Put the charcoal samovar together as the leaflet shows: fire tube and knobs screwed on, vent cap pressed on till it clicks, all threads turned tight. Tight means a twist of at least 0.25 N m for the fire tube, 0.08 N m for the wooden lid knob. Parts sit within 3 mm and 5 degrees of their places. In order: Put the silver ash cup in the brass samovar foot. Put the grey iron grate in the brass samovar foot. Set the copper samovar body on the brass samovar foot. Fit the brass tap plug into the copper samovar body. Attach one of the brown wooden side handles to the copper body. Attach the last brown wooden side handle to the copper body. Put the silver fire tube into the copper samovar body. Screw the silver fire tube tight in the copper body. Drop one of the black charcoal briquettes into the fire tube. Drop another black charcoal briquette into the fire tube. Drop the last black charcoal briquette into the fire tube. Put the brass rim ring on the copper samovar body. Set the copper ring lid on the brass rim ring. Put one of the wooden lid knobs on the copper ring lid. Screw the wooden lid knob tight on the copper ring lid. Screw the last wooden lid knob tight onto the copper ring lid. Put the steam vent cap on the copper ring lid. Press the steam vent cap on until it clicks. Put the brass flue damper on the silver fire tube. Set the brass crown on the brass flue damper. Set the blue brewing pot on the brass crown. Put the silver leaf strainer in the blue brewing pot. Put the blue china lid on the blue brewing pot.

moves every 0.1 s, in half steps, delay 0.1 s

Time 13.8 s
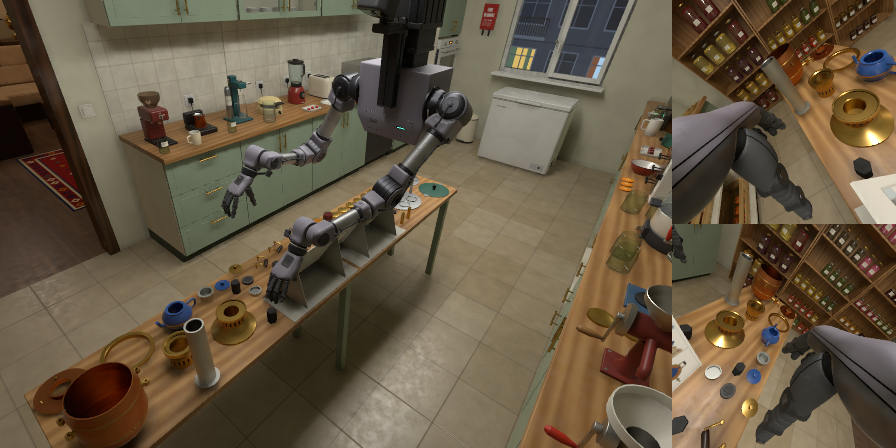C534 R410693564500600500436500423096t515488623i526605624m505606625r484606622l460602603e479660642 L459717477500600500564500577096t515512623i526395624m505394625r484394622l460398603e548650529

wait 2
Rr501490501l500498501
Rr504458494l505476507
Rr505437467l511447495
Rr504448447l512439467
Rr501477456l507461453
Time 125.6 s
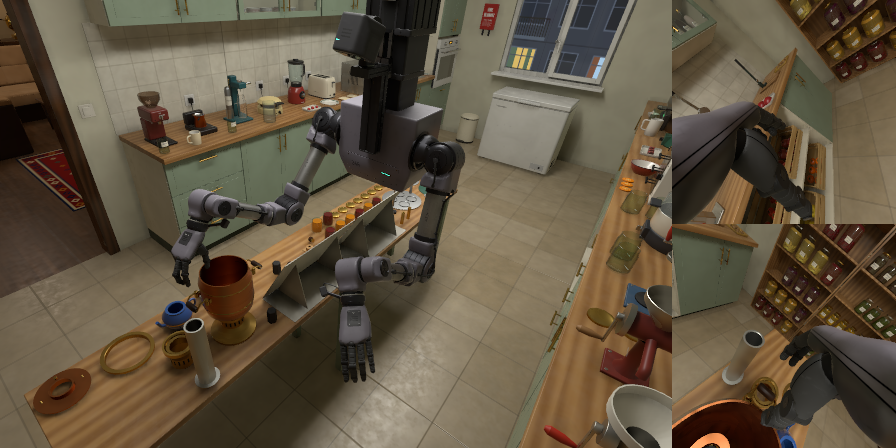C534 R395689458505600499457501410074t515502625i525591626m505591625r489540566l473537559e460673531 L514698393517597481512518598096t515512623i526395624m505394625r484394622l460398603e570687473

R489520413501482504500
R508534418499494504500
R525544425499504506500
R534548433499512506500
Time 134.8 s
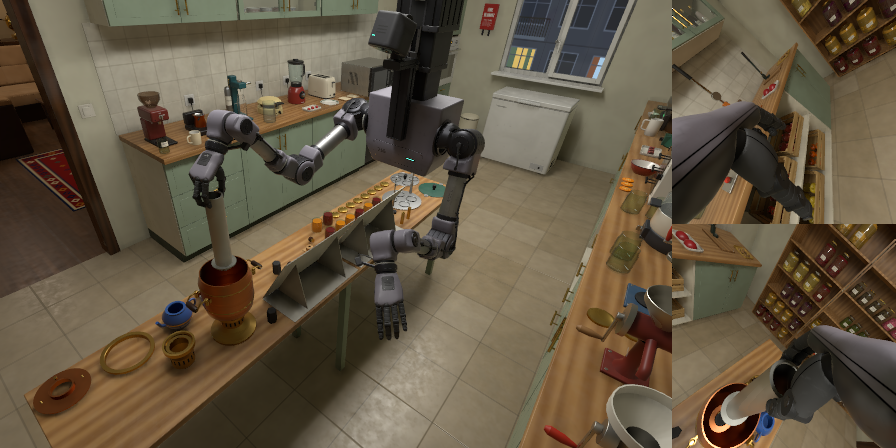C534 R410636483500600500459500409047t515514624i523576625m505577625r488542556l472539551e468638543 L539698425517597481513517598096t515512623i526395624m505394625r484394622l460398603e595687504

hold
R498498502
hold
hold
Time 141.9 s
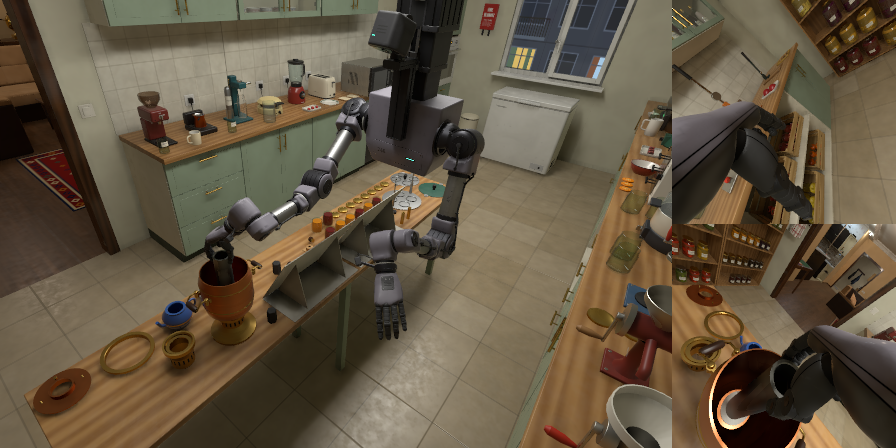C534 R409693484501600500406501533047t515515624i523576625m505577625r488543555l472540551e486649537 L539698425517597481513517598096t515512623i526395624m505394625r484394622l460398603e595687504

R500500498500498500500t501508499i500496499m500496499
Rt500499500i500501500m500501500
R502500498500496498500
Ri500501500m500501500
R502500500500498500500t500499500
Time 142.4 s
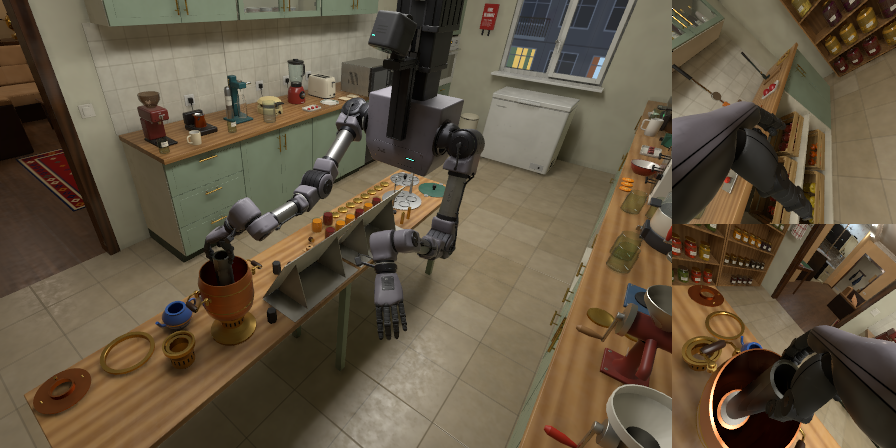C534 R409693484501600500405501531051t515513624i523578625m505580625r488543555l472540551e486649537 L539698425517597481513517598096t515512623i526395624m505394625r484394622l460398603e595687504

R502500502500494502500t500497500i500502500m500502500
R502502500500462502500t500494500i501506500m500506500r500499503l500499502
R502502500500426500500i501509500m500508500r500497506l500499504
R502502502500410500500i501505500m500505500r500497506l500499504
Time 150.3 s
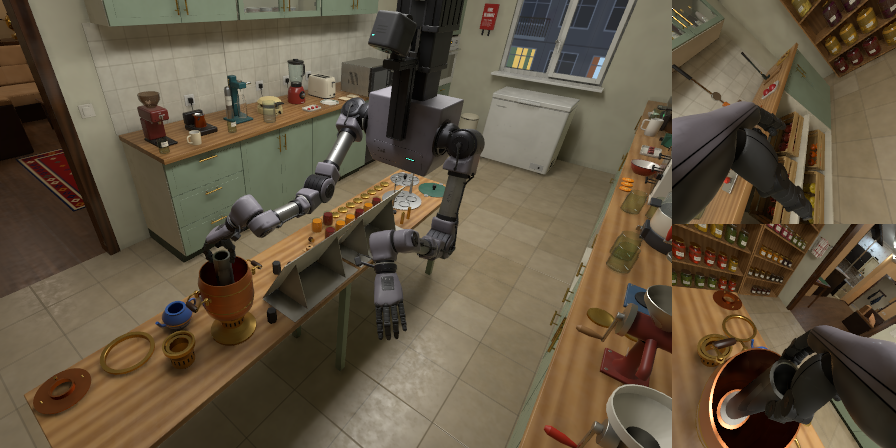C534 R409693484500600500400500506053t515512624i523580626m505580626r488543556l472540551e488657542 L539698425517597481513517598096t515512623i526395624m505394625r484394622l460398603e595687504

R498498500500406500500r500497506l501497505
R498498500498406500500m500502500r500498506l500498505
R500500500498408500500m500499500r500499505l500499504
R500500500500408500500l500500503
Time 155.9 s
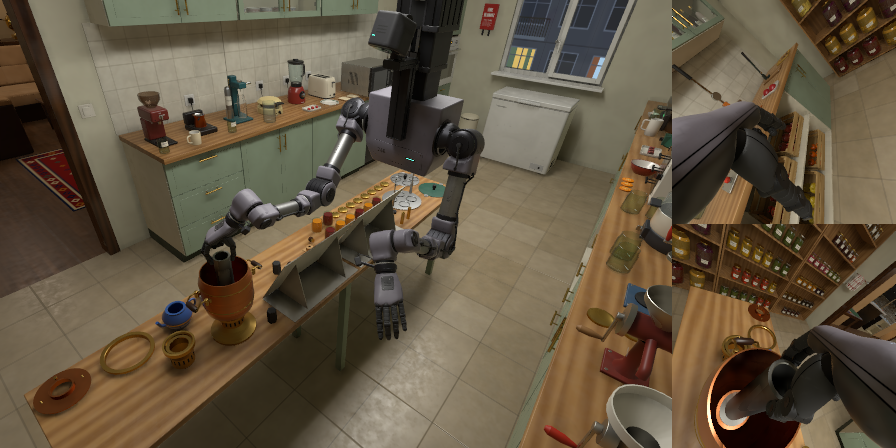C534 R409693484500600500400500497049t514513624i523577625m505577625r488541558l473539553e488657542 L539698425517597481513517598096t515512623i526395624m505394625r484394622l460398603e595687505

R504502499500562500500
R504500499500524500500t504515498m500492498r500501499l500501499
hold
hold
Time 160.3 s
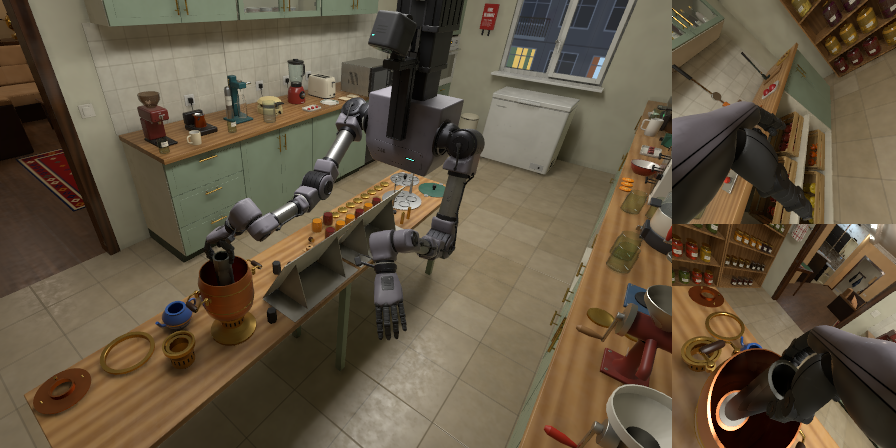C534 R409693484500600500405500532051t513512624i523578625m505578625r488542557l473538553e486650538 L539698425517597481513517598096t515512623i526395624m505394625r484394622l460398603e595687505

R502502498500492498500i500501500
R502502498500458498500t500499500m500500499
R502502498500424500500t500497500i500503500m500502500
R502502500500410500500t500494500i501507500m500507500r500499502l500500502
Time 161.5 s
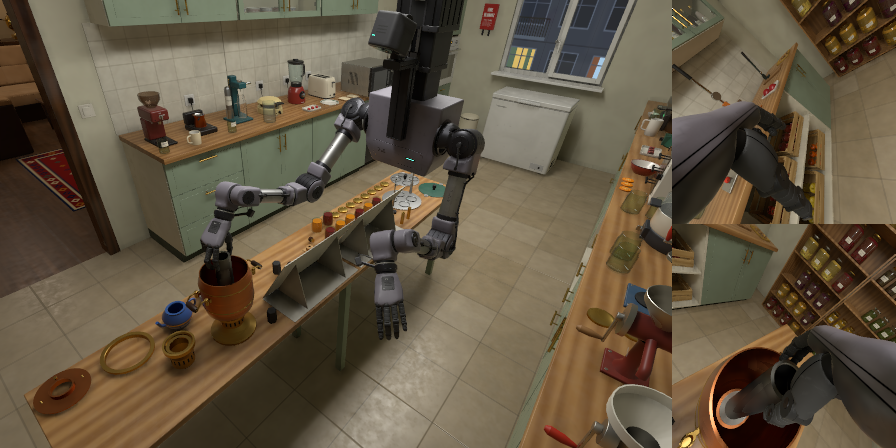C534 R409694484499600501480501402064t515507624i524586625m505586625r489540566l473538559e474660556 L539698425517597481513517598096t515512623i526395624m505394625r484394622l460398603e595687504

R500500502498412498500t500509500i499492500m500492500
R500498502498448498500t500501500i500495500m500495500
Rt500498500i500495500m500495500
R502500500500500498500t500501500i500499500m500499500
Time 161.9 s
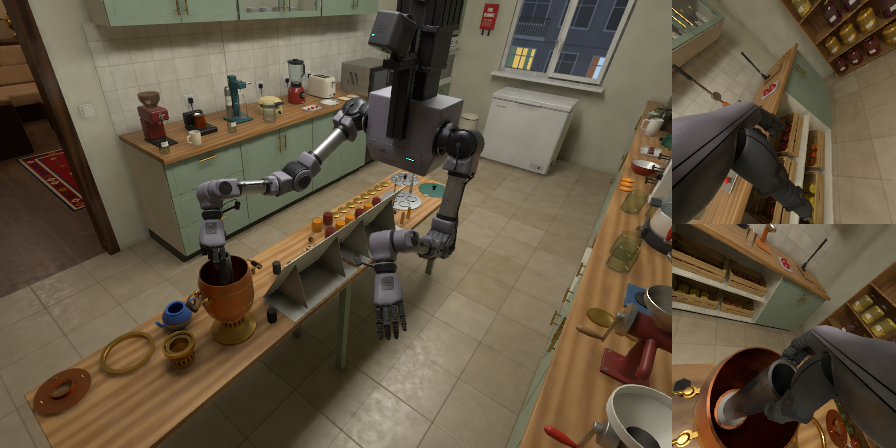C534 R409693484499600499522500402054t515510624i523579625m505579625r489540566l473538559e466650554 L539698425517597481513517598096t515512623i526395624m505394625r484394622l460398603e595687504

R500500500502510498500t500507500i500498500m500498500r500500499l500500499
R498500500502542498500t501514499i500495499m500496499r500500497l500500497
R500502500500576500500t501516498i499493499m500494498
R504502499500590500500m500495499r500500497
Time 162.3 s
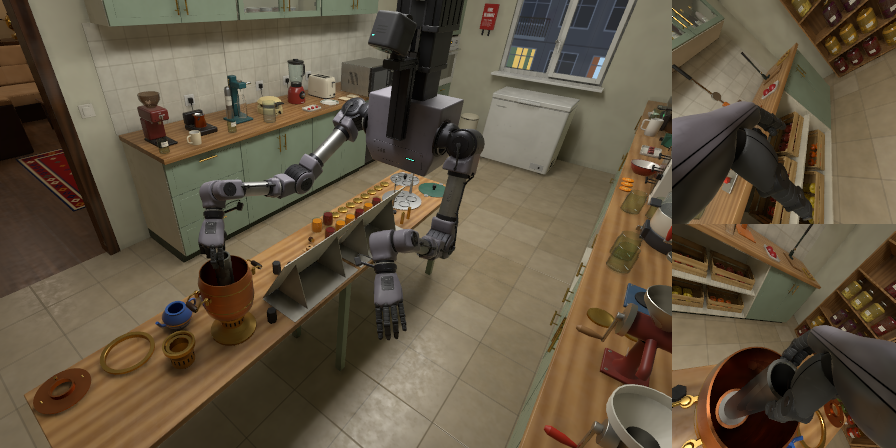C534 R409693484500600500492500400049t514513624i523577625m505577625r489540564l473538557e471658556 L538698425517597481513517598096t515512623i526395624m505394625r484394622l460398603e595687504

R502502498500594500500t503515498i499491499m500494499r500500497l500500498
R502502498500596500500m500493499r500500497l500500498
R502500498500594500500r500500497l500500498
R502502498500594500500r500501497l500501498
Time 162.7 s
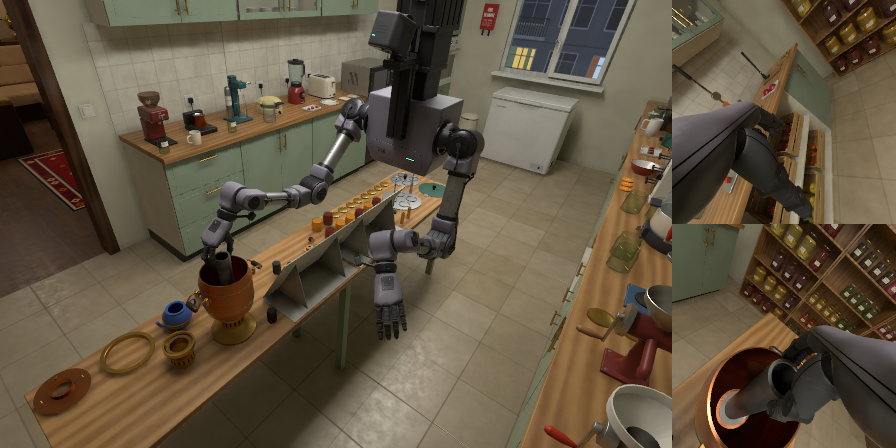C534 R409693484500600500429500430048t513514624i523577625m505576625r489540560l473538555e484665553 L539698425517597481513517598096t515512623i526395624m505394625r484394622l460398603e595687504

R503502496500592500500
R503502496502594500500t504515499r500501498l500501498
R503502496502594500500
R505500497502594500500t505515498m500494499r500501498l500501498
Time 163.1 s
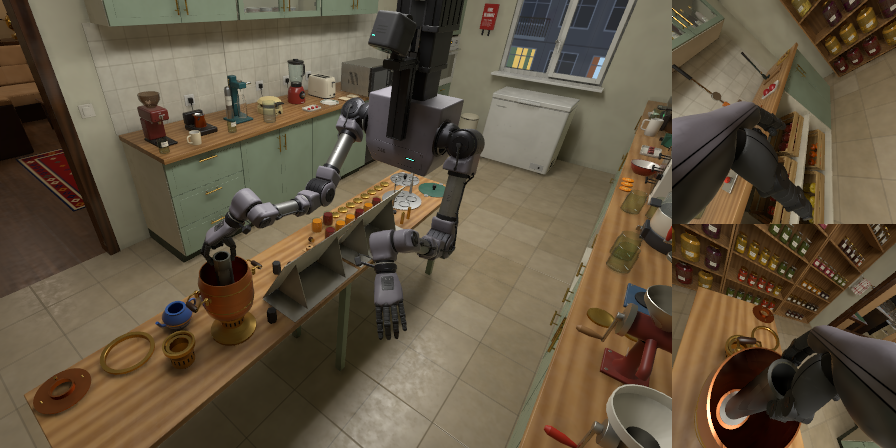C534 R409694484501600500401501483048t513513624i523577625m505576625r488541558l473539553e489662547 L539698425517597481513517598096t515512623i526395624m505394625r484394622l460398603e595687504

R505500497502588500500
R503500496502556502500
Rr500501499
hold
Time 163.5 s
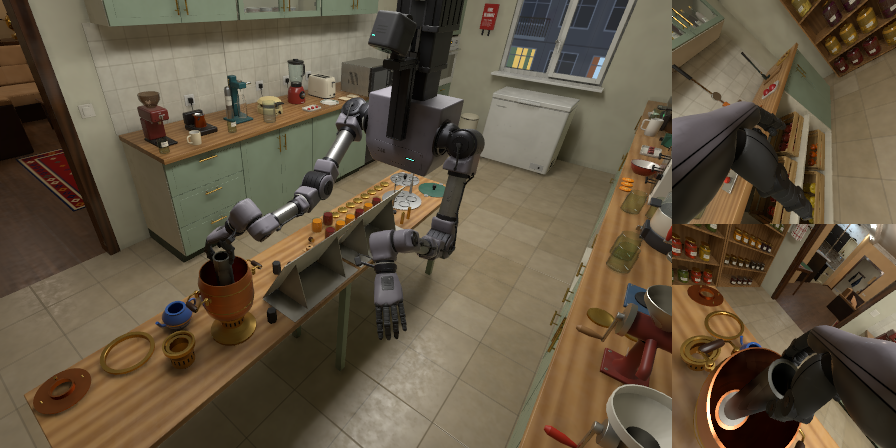C534 R409694485499600501406499533048t514514624i523577625m505576625r488542556l472540551e486650538 L539698425517597481513517598096t515512623i526395624m505394625r484394622l460398603e595687504

hold
R500500498
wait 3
R501500496t503513499i499492499m500495499
R501500494t501505500i500497500m500498500
R501500494498498498500t500499500i500501500m500501500
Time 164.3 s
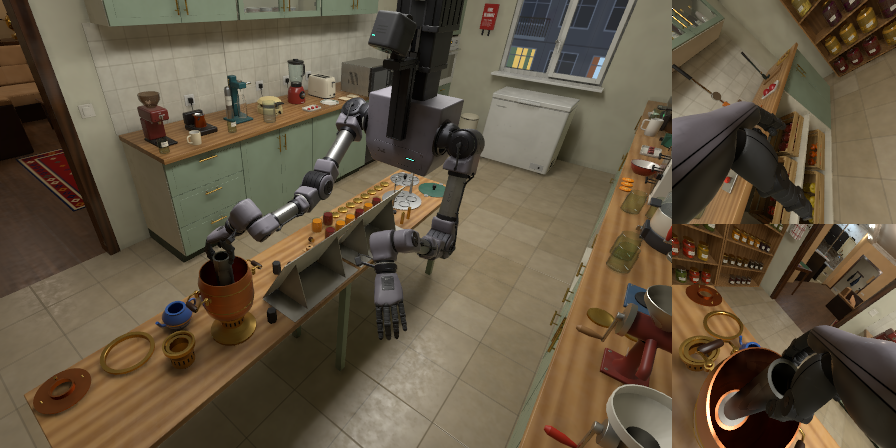C534 R409694485500600501406499533048t515514624i523577625m505576625r488543556l472540551e486650538 L539698425517597481513517598096t515512623i526395624m505394625r484394622l460398603e595687504

R501500494498490498500
R501502496500458500500t501499500i500501500
R502502498500424500500m500500499
R504502501500412500500t500498500i500502500m500501500
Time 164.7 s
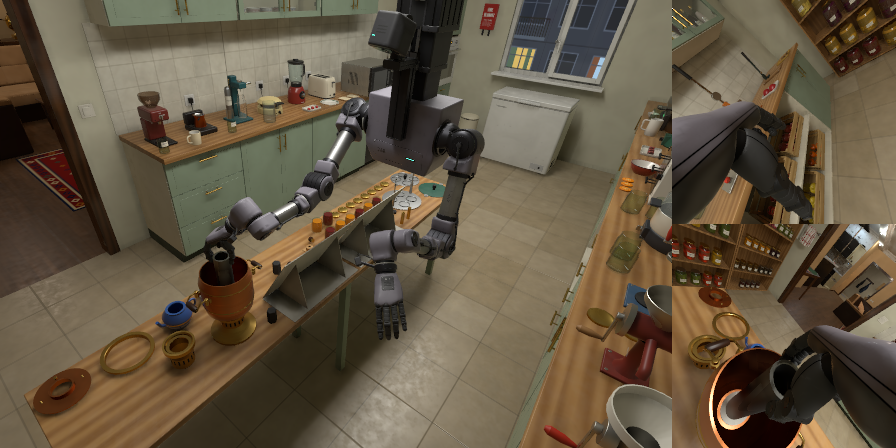C534 R409694484500600500402500519052t514512624i523579626m505579625r488543556l472540551e487654540 L539698425517597481513517598096t515512623i526395624m505394625r484394622l460398603e595687504

R500500500500408500500t500495500i501506500m500506500r500499502l500499502
R500500500500406500500i501506500m500508500r500499505l500499504
R500500500500408500500t500497500r500497506l500499504
R500500500498406500500m500502500r500498506l500499505
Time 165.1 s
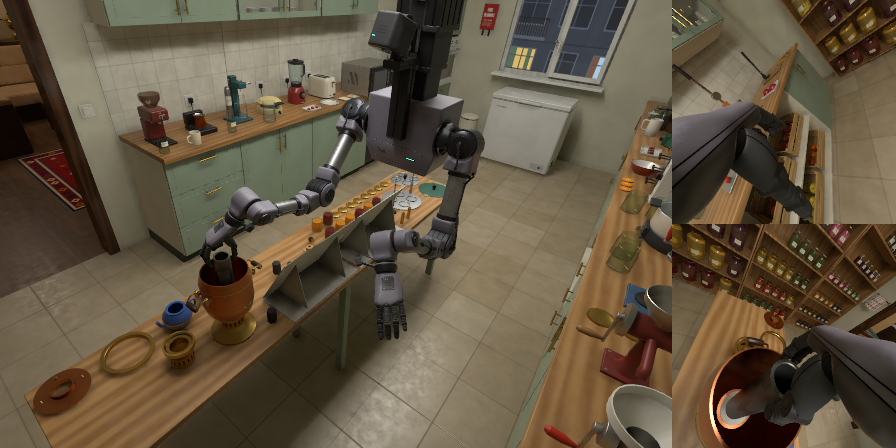C534 R409694484500600501412500452061t515508624i524584626m505584625r488542558l473539553e488664549 L539698425517597481513517598096t515512623i526395624m505394625r484394622l460398603e595687504

R500498500498406500500r500499505l500499504
R500498502500408498500r500500504l500499504
R500500502500408498500t500503500i500499500m500498500
R498498500498408498500t500506500i500496500m500495500
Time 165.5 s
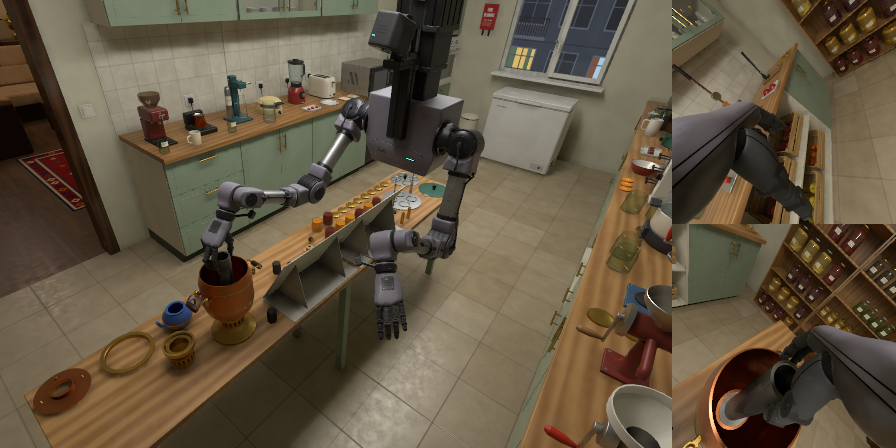C534 R409694484499600501473500404064t515507624i524586626m505586625r489540565l473538559e474660556 L539698425517597481513517598096t515512623i526395624m505394625r484394622l460398603e595687504

R498498502498416498500t500509500i499492500m500492500
R500498502500448498500t501500500i499494500m500495500
Rt500499500i500495500m500495500
R502500500500500498500t500501500i500499500m500499500
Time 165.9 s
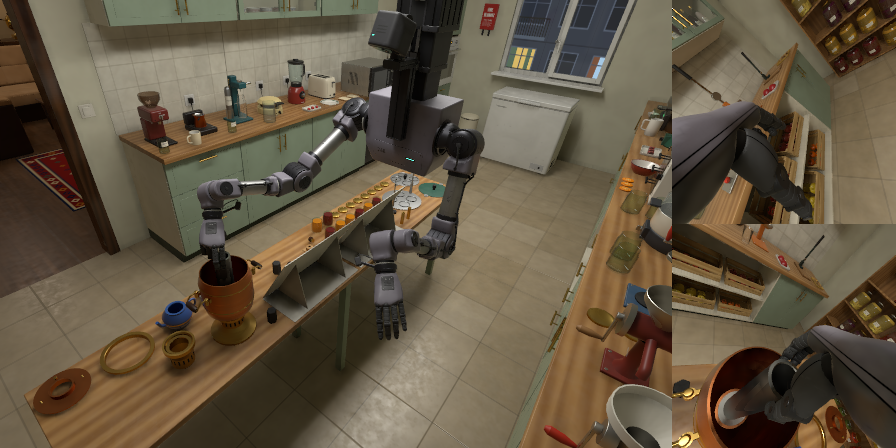C534 R409694484499600500522500402054t515511624i523579626m505580625r489540566l473538560e466650554 L538698425517597481513517598096t515512623i526395624m505394625r484394622l460398603e595687504

R500500500500510498500t500507500i500498500m500498500r500500499l500500499
R498502500500542500500t501512499i500496499m500497499r500500497l500500497
R500502500500574500500t501516498i500494499m500494498
R504502499500590500500r500500497
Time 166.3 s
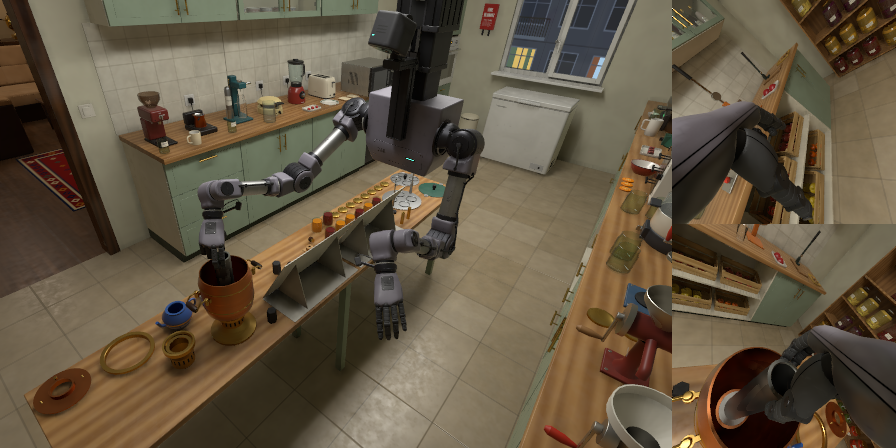C534 R409694484499600500501500400050t514513624i523578625m505577625r489540564l473538558e471658556 L538698425517597481513517598096t515512623i526395624m505394625r484394622l460398603e595687504

R502502498500596500500t503516498i499491499m500493499r500500497l500500498
R503502496500594500500l500500498
R503500496500594500500r500500497l500500498
R503502496500594500500r500501497l500500498
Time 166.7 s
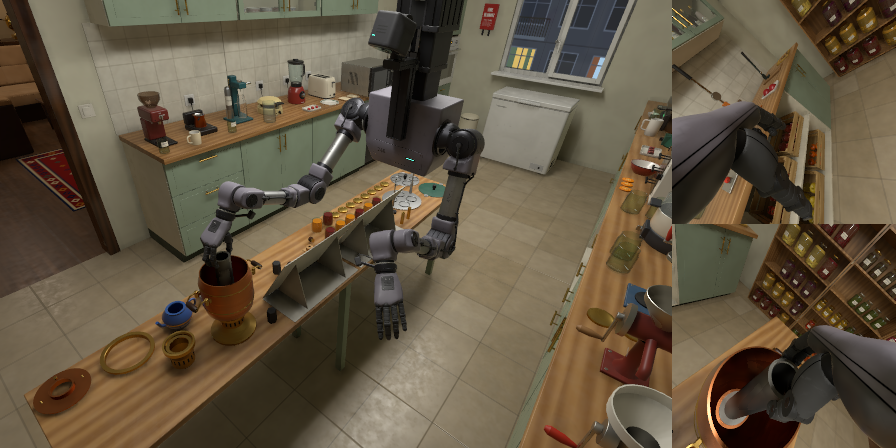C534 R409694484500600500436500423048t513513624i523577625m505576625r489540560l473538555e484665553 L539698425517597481513517598096t515512623i526395624m505394625r484394622l460398603e595687504

R503502496500594500500
R503500496502594500500t504516498r500501498l500501498
R503502496502592500500
R503502496500594500500
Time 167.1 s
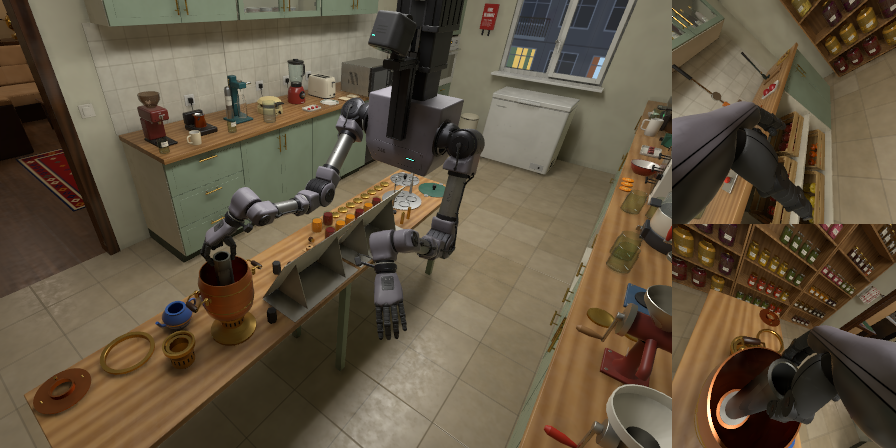C534 R409694484501600500403501474048t513513624i523577625m505576625r488541558l473538553e489662547 L539698425517597481513517598096t515512623i526395624m505394625r484394622l460398603e595687504

R503500496500586500500t504512499i499494499m500495499r500501499
R503500496502554502500t501504500i500498500m500498500r500501500
Rt500499500i500501500m500501500r500500501
Rr500499501
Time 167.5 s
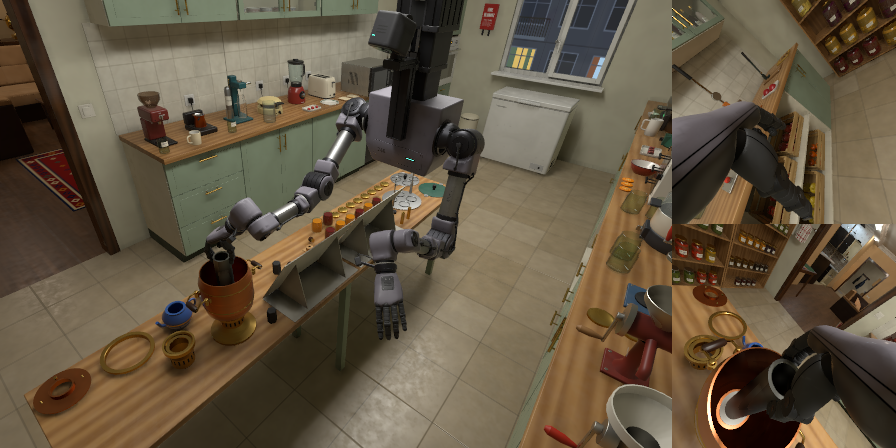C534 R409694484500600500405499532050t513513624i523578625m505577625r488542557l473538552e487650538 L539698425517597481513517598096t515512623i526395624m505394625r484394622l460398603e595687504

R501500496500492498500t501499500i500501500
R501500496500458498500t501499500m500501500
R500502498500424500500t500497500i500503500m500502500
R502502502500412500500t500494500i501507500m500507500r500500502l500499502
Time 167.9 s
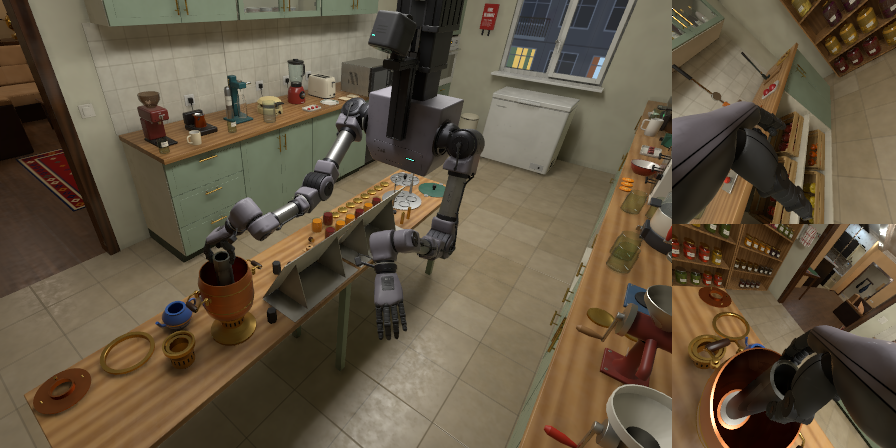C534 R409694484500600500402500518053t513512624i523579625m505579625r488541558l473538552e487654540 L539698425517597481513517598096t515512623i526395624m505394625r484394622l460398603e595687504

R502500500500408500500t501496500m500507500r500499505l500499505
R500498500500408500500m500505500r500499506
R500500500498408500500t501500500i500501500m500501500r500499506l500500504
R500500502498408500500t501501500l500500503
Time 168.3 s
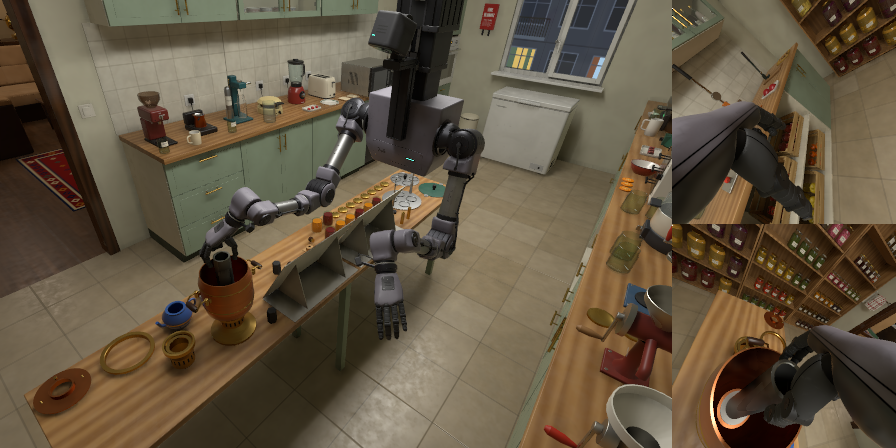C534 R409694484500600501417500444064t514507624i524586625m505586625r489540563l473537557e486665551 L539698425517597481513517598096t515512623i526395624m505394625r484394622l460398603e595687504

R500500502500408500500
R498498500500406498500
R498498500498408498500t500502500i500498500m500498500
R500498500498406498500t500506500i500495500m500495500
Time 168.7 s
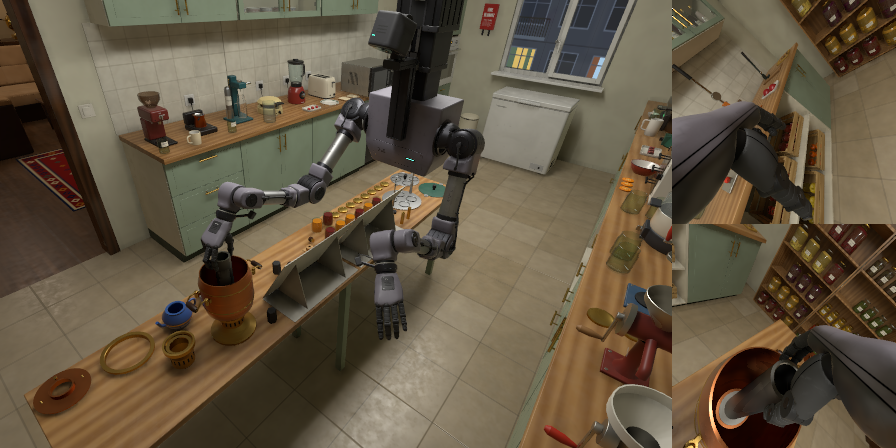C534 R409694484499600501472501404063t515508624i524586625m505586625r489540565l473537559e474660556 L539698425517597481513517598096t515512623i526395624m505394625r484394622l460398603e595687504

R500498502498414498500i499492500m500492500
R500498500498448498500t500505500i500495500m500495500
R500498500t500499500i500495500m500495500
R502500500t500503500i500499500m500499500
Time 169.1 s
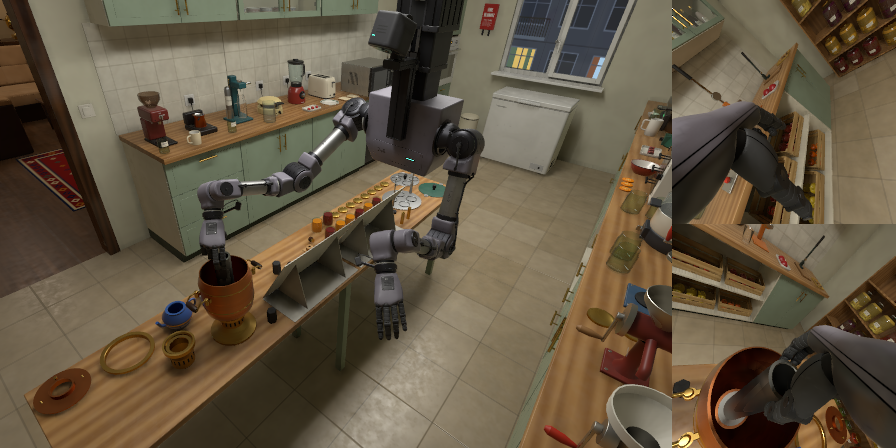C534 R409694484499600500521500402054t515511624i523579625m505579625r489540565l473537559e466650554 L538698425517597481513517598096t515512623i526395624m505394625r484394622l460398603e595687504

R500500500500508498500t500508500i500498500m500498499r500501499l500500499
R498500500502542498500t501514499i500496499m500496499r500500497l500500497
R500502500502576500500t501516498i500495499m500495498
R502502498500592500500t501514499i500494499m500495499r500500497
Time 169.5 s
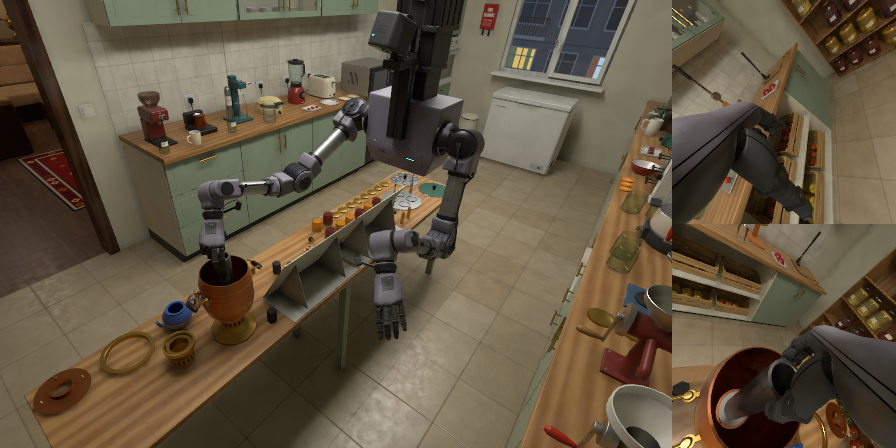C534 R409694484500600501501501400050t514513624i523578625m505577625r489540564l473537558e471658556 L538698425517597481513517598096t515512623i526395624m505394625r484394622l460398603e595687504

R502500498498594500500t502515498i499492499m500493499r500500497l500500498
R500500498500594500500m500492499l500500498
R500502498500594500500t503515498r500500497l500500498
R502502498500594500500l500500498
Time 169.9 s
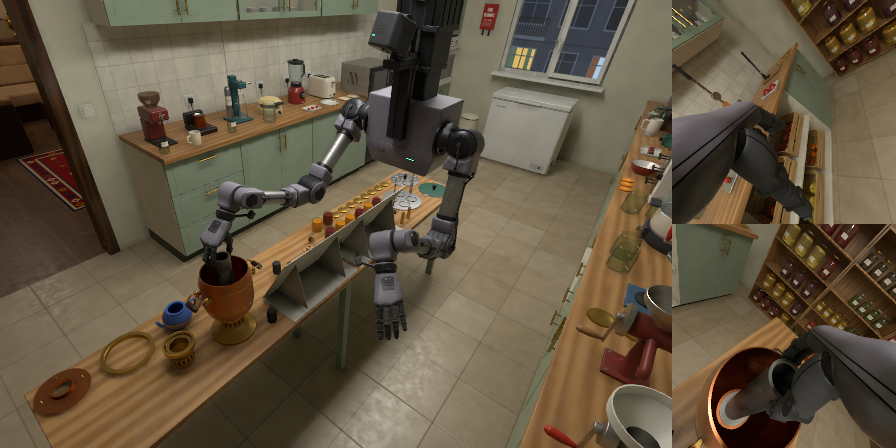C534 R409694484500600500443500418049t513513624i523577625m505577625r489540561l473537555e481664555 L539698425517597481513517598096t515512623i526395624m505394625r484394622l460398603e595687504

R502502498502594500500t504516498r500501497l500501498
R502502498502594500500
R502502498502596500500
R503502496502594500500r500501499l500501498
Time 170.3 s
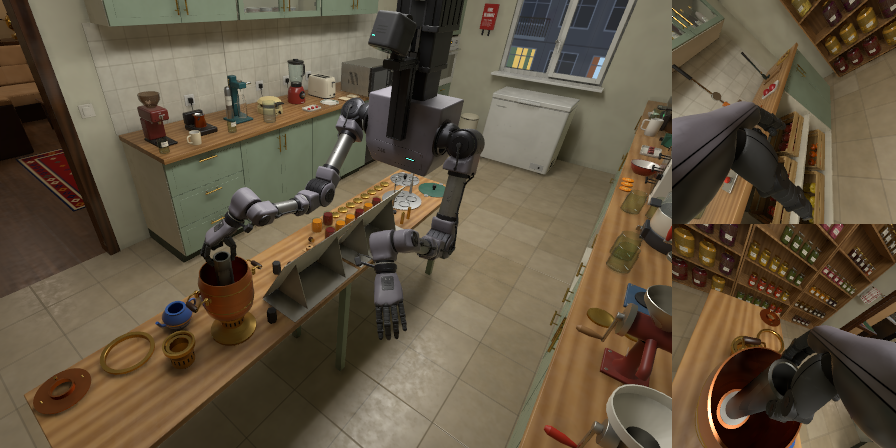C534 R409694484501600500402501482049t514513624i523577625m505577625r488541557l473538553e489660544 L539698425517597481513517598096t515512623i526395624m505394625r484394622l460398603e595687504

R503500496502588500500
R502500498502554502500
R502500498r500501499l500501499
R502500498500504500500
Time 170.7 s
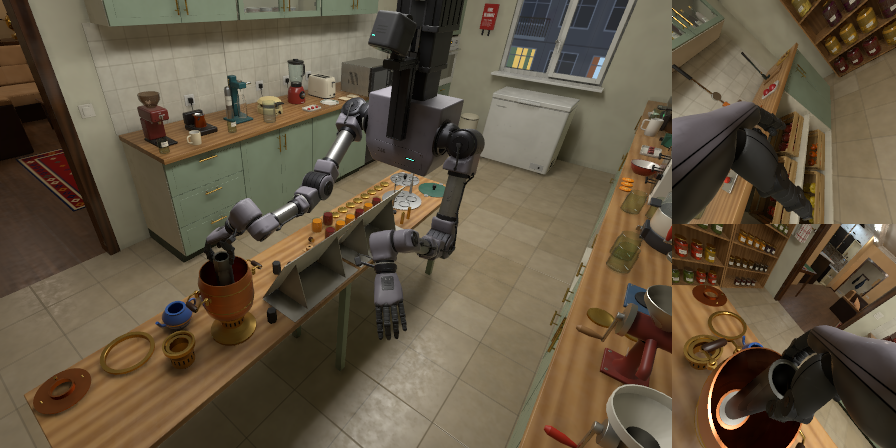C534 R409694484500600500405499533049t514513624i523577625m505577625r488542556l472539551e486650538 L539698425517597481513517598096t515512623i526395624m505394625r484394622l460398603e595687504

hold
Rt502511499i499494499m500494499
Rt501504500i500498500m500498500
R501500496500498500500t500499500i500501500m500501500
R501500496500496500500
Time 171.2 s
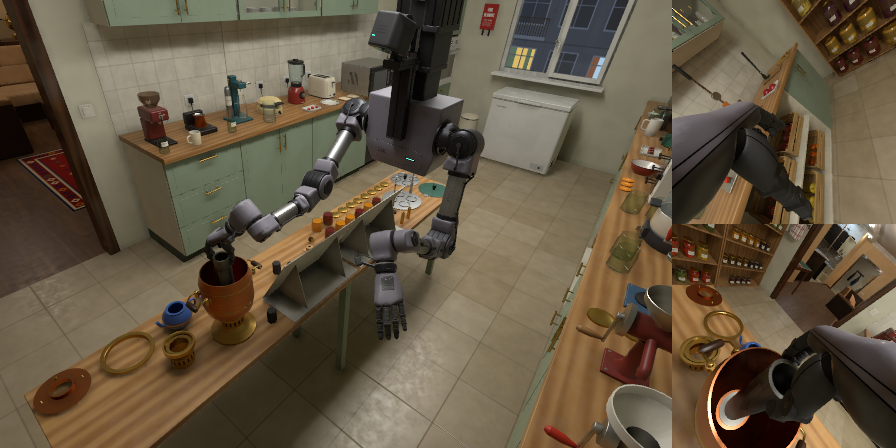C534 R409694484500600500405499533051t514513624i523578625m505578626r488543556l472540551e486650538 L539698425517597481513517598096t515512623i526395624m505394625r484394622l460398603e595687504

R502500498500490498500t500499500i500501500m500501500
R502502498500456498500t500499500i500501500
R500502500500420500500t500497500i500503500m500502500
R502502502500404500500t500494500i501506500m500507499r500499503l500499503
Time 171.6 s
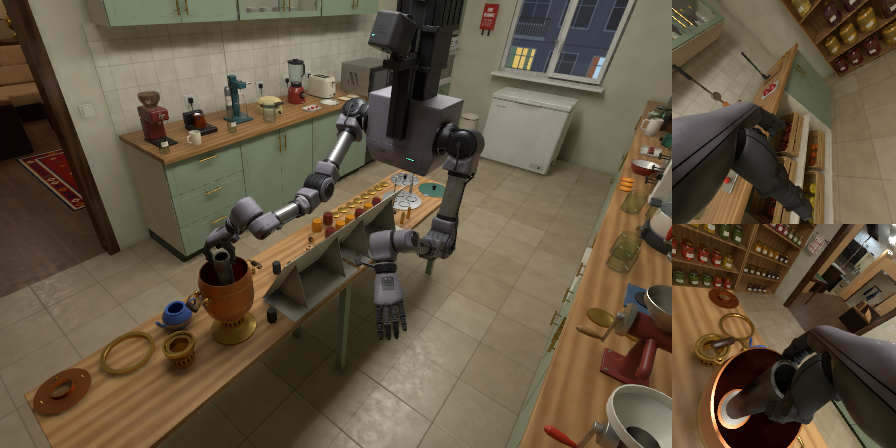C534 R409694484501600501400500510054t514512624i523580625m505580626r488543556l472540551e488654540 L539698425517597481513517598096t515512623i526395624m505394625r484394622l460398603e595687504

R500500500500400500500t500496500i501506500m500508499r500499505l500499504
R498498500498402500500m500505500r500499506l500499505
R500498500498402500500t501500500m500501500r500499506l500499505
R500500500500400500500r500499505l500499504
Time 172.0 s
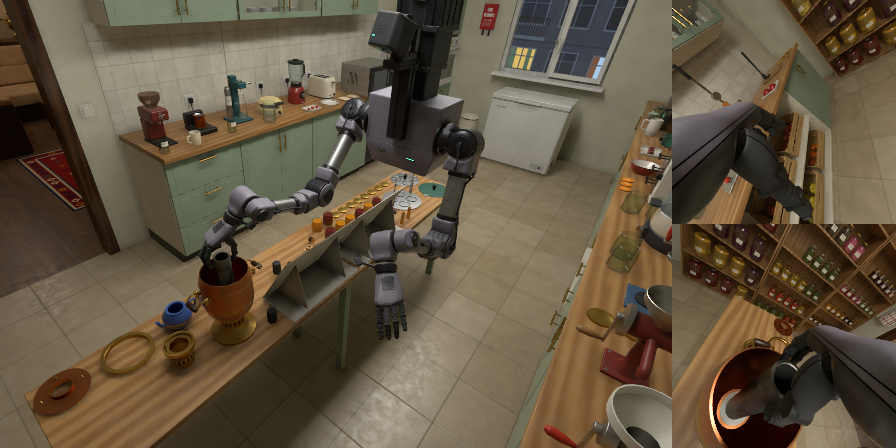C534 R409694484500600501426500433065t514507624i524586625m505587625r489541562l473539556e485665552 L539698425517597481513517598096t515512623i526395624m505394625r484394622l460398603e595687504

R500500500500398500500m500499500r500499504l500499503
R500498500498398498500
R500498502498402498500t500502500i500498500m500498500l500500501
R498498502498412498500t500506500i499494500m500495500l500500501
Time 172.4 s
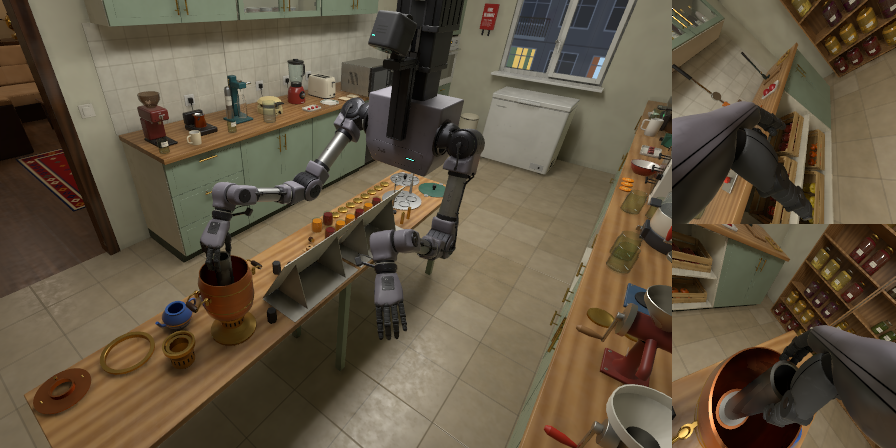C534 R409694484498600500492500400064t515508624i524586625m505586625r489540566l473538559e472658556 L539698425517597481513517598096t515512623i526395624m505394625r484394622l460398603e595687504

R498500502500420498500t500509500i499491500m500492500
R500498502500438498500t500505500i500495500m500490500
R502496500500468498500t500499500i500495500m500495500
R502498498500492498500i500496500m500496500
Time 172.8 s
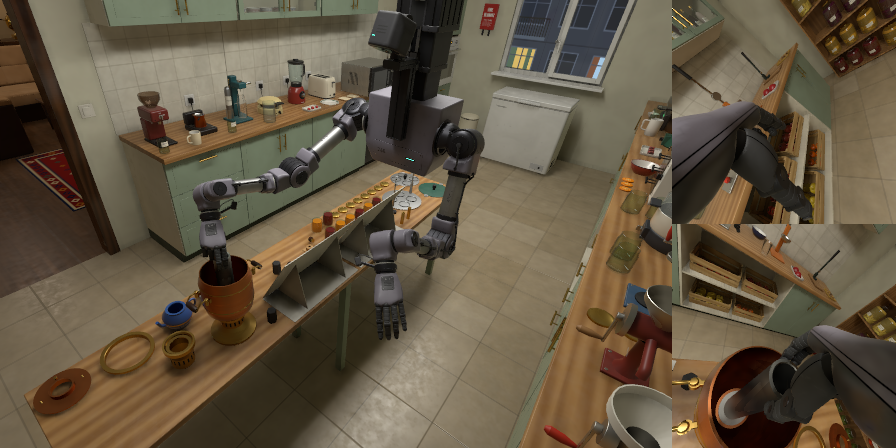C534 R409694484499600500536500407052t516511624i523578625m505577625r489540566l473538560e463643552 L539698425517597481513517598096t515512623i526395624m505394625r484394622l460398603e595687504

R500500498500502498500t500509499m500498499r500500499l500500499
Rt501522497i499492499m500492498r500500497l500500497
Rt502532494i499488497m500488496
Rr500500497
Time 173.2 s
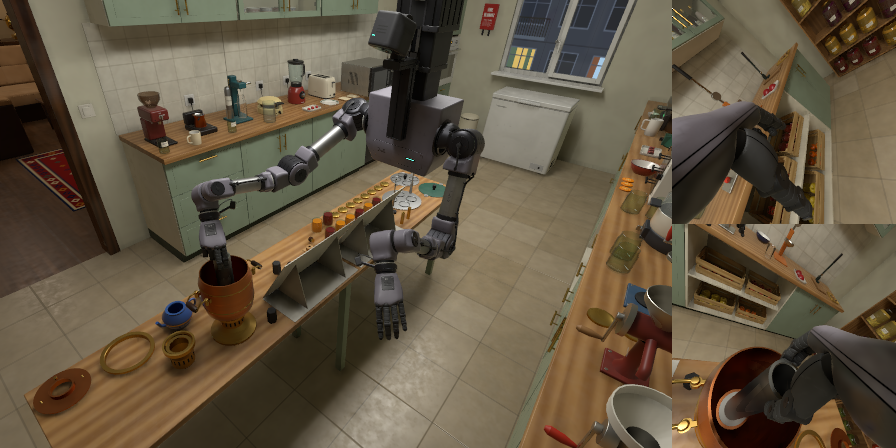C534 R409694484500600500535500406048t516513624i523576625m505576625r489540563l473538557e463643552 L539698425517597481513517598096t515512623i526395624m505394625r484394622l460398603e595687504

Rt501531494i499485497m500486496r500500497l500500498
Rl500500498
R500498498500512500500r500500497l500500498
R500498500500536500500r500501497l500500498
R500500500500558500500
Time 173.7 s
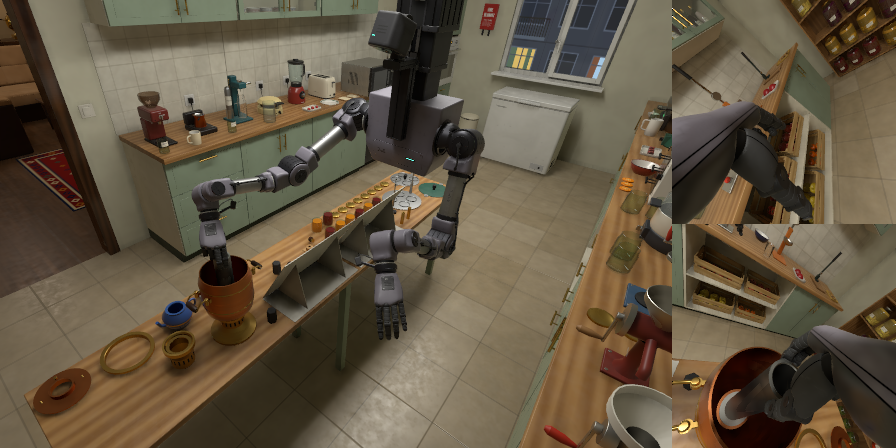C534 R409694484500600500529500404048t515513624i523575625m505575625r489540560l473538555e465649553 L539698425517597481513517598096t515512623i526395624m505394625r484394622l460398603e595687504

R498500498500566500500t503531493r500501498l500501498
R498500498500566500500
R500500500500568500500t505531493r500501498l500501498
R500500500500566502500
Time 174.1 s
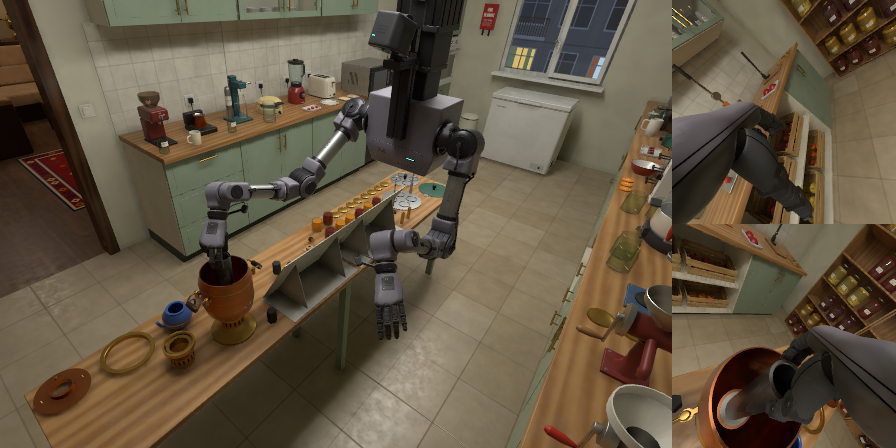C534 R409694484500600500480500402048t514513624i523575625m505576625r488541557l473539553e475661556 L539698425517597481513517598096t515512623i526395624m505394625r484394622l460398603e595687504

R500500500500566502500
R500500500500566500500r500501499l500501499
R500500498500566500500
R500500498502566500500
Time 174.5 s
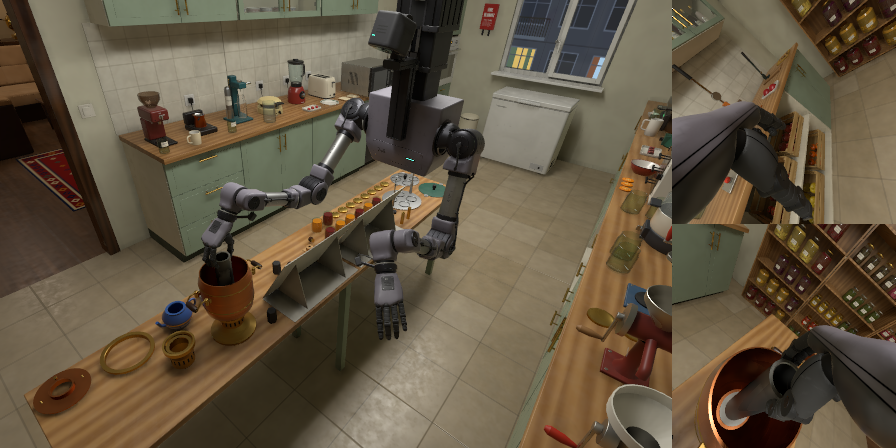C534 R409694484500600500435500424048t515513624i523576625m505576625r488543556l472539551e484665553 L539698425517597481513517598096t515512623i526395624m505394625r484394622l460398603e595687504

R500500500502566500500
R502500500502566500500t504529494
R502500498502568500500
R502500498502566500500
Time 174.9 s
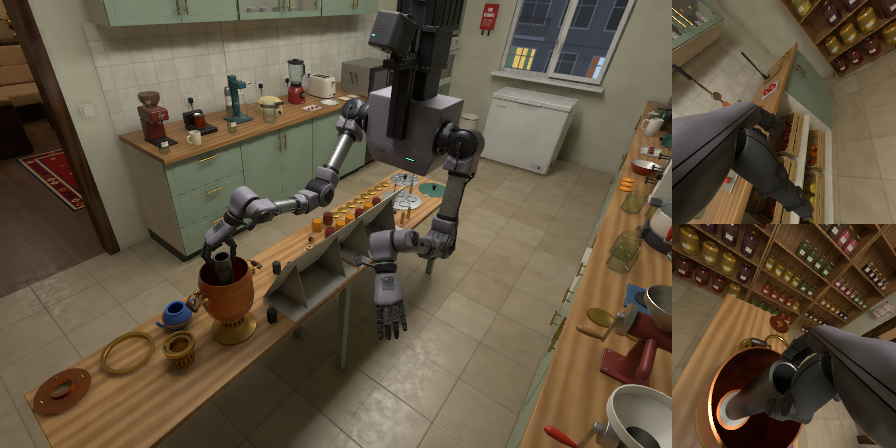C534 R409694484500600500406500465048t515514624i523576625m505576625r488543555l472540551e489663547 L539698425517597481513517598096t515512623i526395624m505394625r484394622l460398603e595687504

R502500498500566500500
R502500498500566500500
R502500500502568498500
R502500500502556498500
